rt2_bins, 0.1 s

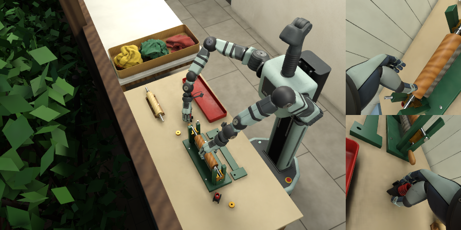R 496 -266 26, -6 5 -100, 64 77 0, 42, tips 12 12 104, 18 66 106, 3 67 105, -10 67 102. L 553 110 196, 0 0 -100, -98 21 0, 56, tips 13 -5 105, 18 -73 105, 3 -73 105, -11 -73 103. Base. Camera 914 783 1487, -18 -60 -78, -92 39 -9

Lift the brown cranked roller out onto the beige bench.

0 128 128 128 128 128 128 121 128 128 128 128 128 128 128 128 128 128 128 128 125 115 124 127 128 136 79 128 128 128 128 128 128 128 128 128 128 128 128 128 128 128
